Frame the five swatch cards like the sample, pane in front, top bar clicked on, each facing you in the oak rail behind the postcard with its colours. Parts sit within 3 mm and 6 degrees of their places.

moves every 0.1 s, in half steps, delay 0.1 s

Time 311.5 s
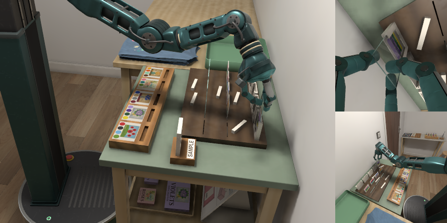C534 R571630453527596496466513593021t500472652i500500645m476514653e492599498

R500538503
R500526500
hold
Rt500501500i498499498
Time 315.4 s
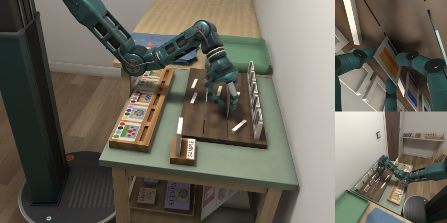C534 R553645480528596495467514593044t500464652i515509652m468518652e477626514

Rt500508500i492495496m506497500
Ri493496496m505497499
Ri493496497
Ri494496497
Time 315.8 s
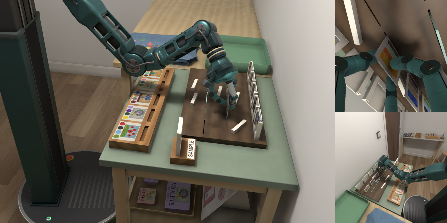C534 R553645480528596495467514593025t500473653i505503647m475515653e477626514

Ri494497497
Ri493496496
Ri493496496
Ri493496495m502499500
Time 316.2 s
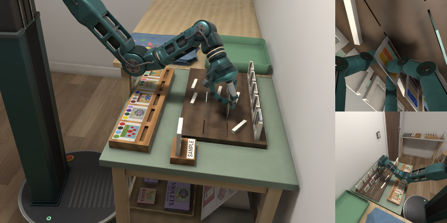C534 R553645480528596495467514593021t500472653i501500646m475514652e477626514

R500500500500502500500i492495494
Rm503498501
Rt500502499
R500496500
R500478500
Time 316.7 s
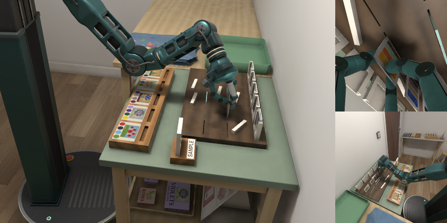C534 R553645480528596495468514594020t500472652i500500646m477514654e477626514

R503458500
R513442497503500500500
R528436495506500499500t500500501i497498498m499501499
R550440490510500498500t500501501i496498497m497502499
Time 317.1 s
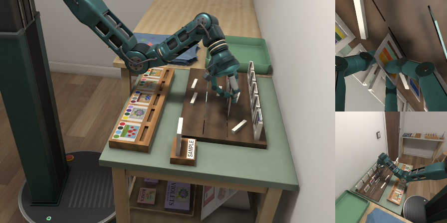C534 R555636480528596496468513594020t500473652i500500646m476514654e483620512

R566448487513500497500i494497495m496502499
R566456487513500497500t500502499i493496494m497502498
R555466491510500498500i492495493m500500498
R534478494t500503498m503498499
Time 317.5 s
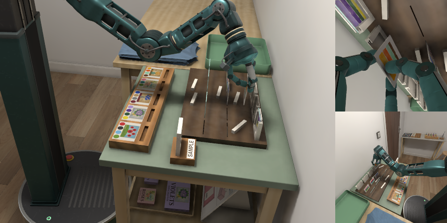C534 R568626477529596504468506595023t500473653i499500645m473516652e492605508

R514490499501500498500
hold
R500500500
hold
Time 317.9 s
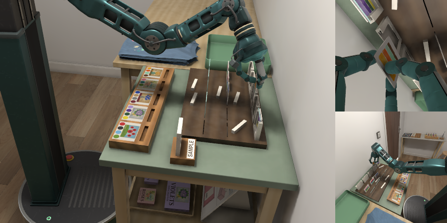C534 R571624477530595506468504595023t500473652i499499644m474515652e493602507

hold
R509504495496496502500
R519510490493494505500
R522512490495496503500
R519510493
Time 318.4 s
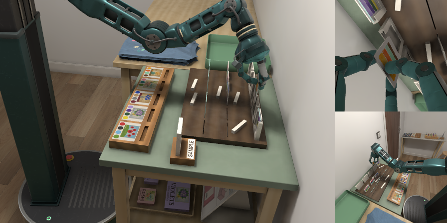C534 R573625475528596504465506594023t500473652i499499644m474515652e495599507

R511506493
R502502491
R498500493497500500500
R497502497494500501500
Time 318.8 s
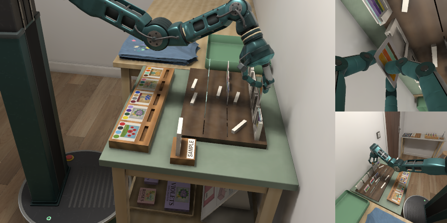C534 R575626474528596503465507594023t500473652i499499644m474515652e495598507

R499504504492500501500
R501506508487500503500
R501508508487500503500
R501510506490500502500
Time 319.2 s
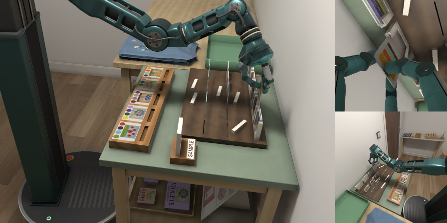C534 R575627474527596496465513593023t500473652i499499644m474515652e495600510

R500508503
hold
hold
hold
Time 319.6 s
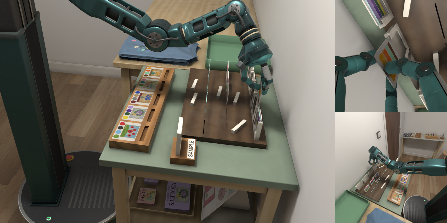C534 R575628475526596493465516592023t500473652i499499644m474515652e495601510

R500518503496500502500
R502538504493500502500
R502552504
R500550500497500500500
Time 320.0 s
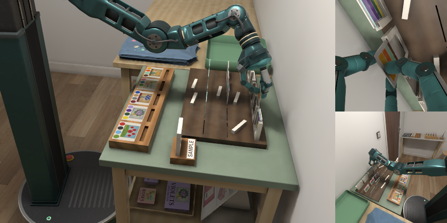C534 R575635475525596490465518592023t500473652i499499644m474515652e494604512

R500530500
hold
R498500499
hold
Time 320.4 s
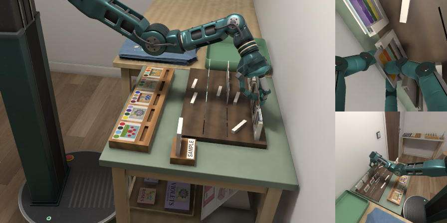C534 R575639475525596490465519592023t500473652i499499644m474515652e493605512

Rt500491500i507504505m494503500
R500500500t500493499i508505505
Rt500494498i509505505
Rt500494500i508504504m496502500
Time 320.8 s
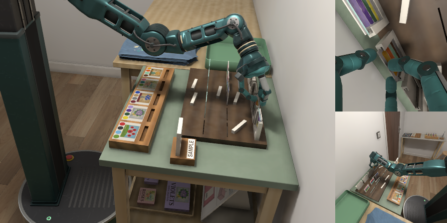C534 R575639475525596490465519592035t500466651i506503649m469518652e493605512

Rt500496501i507504503m499501500
Rt500498501i507504502
Rt500501501i506503502
Rm501499500
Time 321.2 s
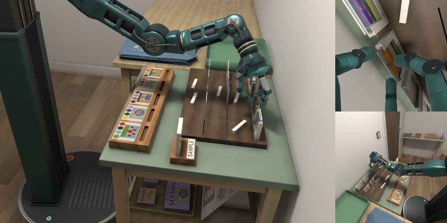C534 R575639475525596490465519592044t500462652i514508652m467519652e493605512

hold
hold
hold
R499476502
R492456501
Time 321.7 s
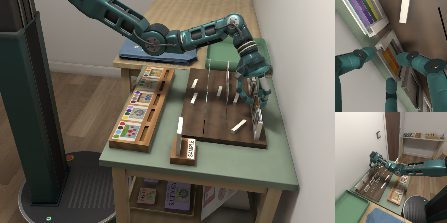C534 R575638475525596490465519592044t500463653i515509653m468518652e493605512

R458464507503500500500
R420492514504502498500
R401508519504502498500
R395512519504502498500
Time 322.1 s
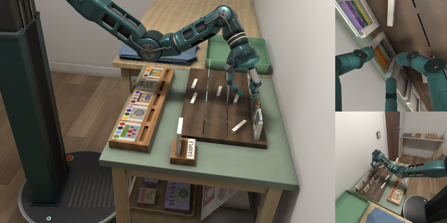C534 R562633478526596491466518592044t500463653i515509653m468518652e486616513

R395516519506500499500
R397516518506500499500
R409514515506502499500
R426512514
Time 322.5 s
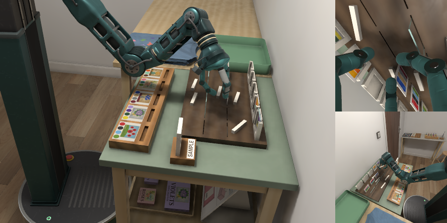C534 R541636482528596494467515593044t500463653i515509653m468518652e473629515

R454508508
R479504503502500501500
hold
hold
